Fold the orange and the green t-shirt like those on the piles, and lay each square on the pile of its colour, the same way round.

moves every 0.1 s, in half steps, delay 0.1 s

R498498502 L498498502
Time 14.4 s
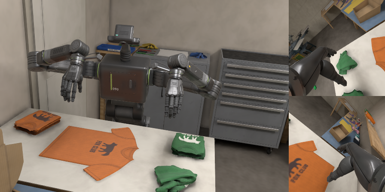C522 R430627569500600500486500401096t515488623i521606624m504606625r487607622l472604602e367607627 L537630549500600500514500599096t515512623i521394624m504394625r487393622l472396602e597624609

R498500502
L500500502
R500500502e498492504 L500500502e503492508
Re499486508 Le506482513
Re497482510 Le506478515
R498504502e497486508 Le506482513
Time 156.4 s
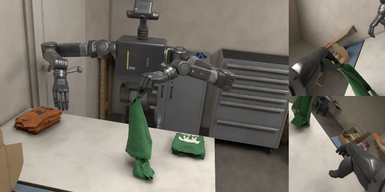C522 R412649584505598483529482406070t515505624i521589625m504589625r487590622l473591608e367605685 L504613549455584470575554538000t514459626i516447626m506455563r490457556l478459551e611609605

L507444511497502510500
L507444509497502510500
L507444509497502510500
L507442511497502510500
L507444511497502510500e509482505
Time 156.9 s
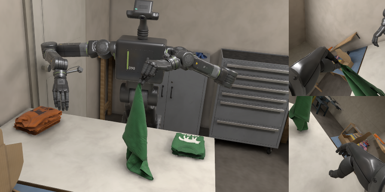C522 R412649584505598483529482406070t515505624i521589625m504589625r487590622l473591608e367605685 L505600551448580469571560536000t514459626i516447626m506455563r490457556l478459551e613606606

L507442511499502510500
L507442511499502510500
L507444509497502510500
L507450509497502508500
L505456507499502508500
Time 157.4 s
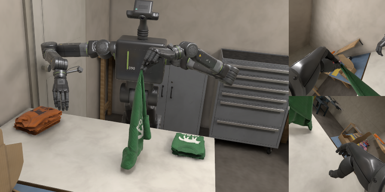C522 R412649584505598483529482406070t515505624i521589625m504589625r487590622l473591608e367605685 L507585554441574468566567533000t514459626i516447626m506455563r490457556l478459551e614602606

L505466505499500506500
L503476506498500504500
L502488504
L502494502
hold
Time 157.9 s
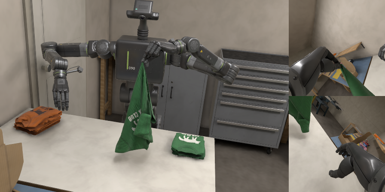C522 R412649584505598483529482406070t515505624i521589625m504589625r487590622l473591608e367605685 L507577555437571468563570532000t514459626i516447626m506455563r490457556l478459551e614600606

hold
hold
hold
hold
hold
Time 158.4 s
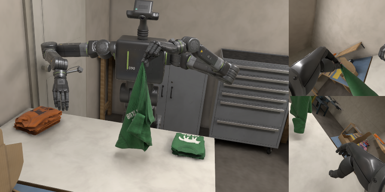C522 R412649584505598483529482406070t515505624i521589625m504589625r487590622l473591608e367605685 L507577555437571468563570532000t514459626i516447626m506455563r490457556l478459551e614600606

hold
hold
hold
hold
hold
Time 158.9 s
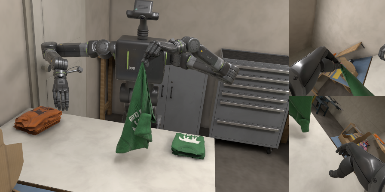C522 R412649584505598483529482406070t515505624i521589625m504589625r487590622l473591608e367605685 L507577555437571468563570532000t514459626i516447626m506455563r490457556l478459551e614600606

hold
hold
hold
hold
hold
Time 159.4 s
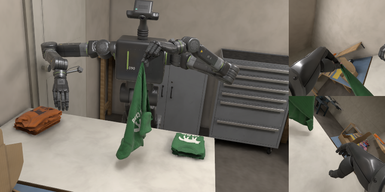C522 R412649584505598483529482406070t515505624i521589625m504589625r487590622l473591608e367605685 L507577555437571468563570532000t514459626i516447626m506455563r490457556l478459551e614600606

hold
hold
hold
Li508537479
hold
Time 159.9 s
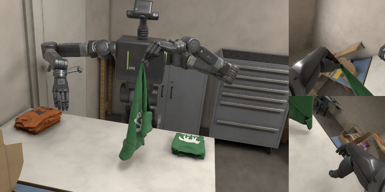C522 R412649584505598483529482406070t515505624i521589625m504589625r487590622l473591608e367605685 L507577555437571468563570532000t514459626i516447626m506455563r490457556l478459551e614600606

hold
hold
hold
hold
hold
